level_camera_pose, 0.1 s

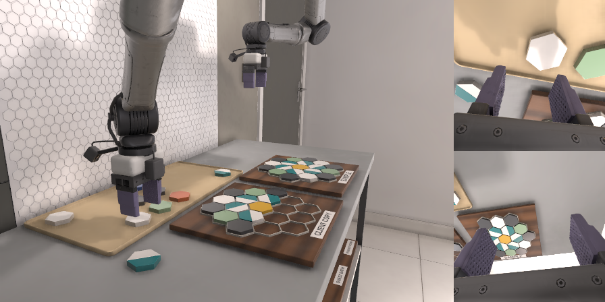R 100 43 1196, 0 100 0, 47 0 88, 94. L -169 251 609, 0 100 0, 43 0 91, 57. Base. Camera 309, 0 23 97, 100 0 0
R525511549500600500547500588094 L458563402500600500543500591057 B500500500

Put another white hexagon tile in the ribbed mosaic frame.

L445563405500600500541500591057
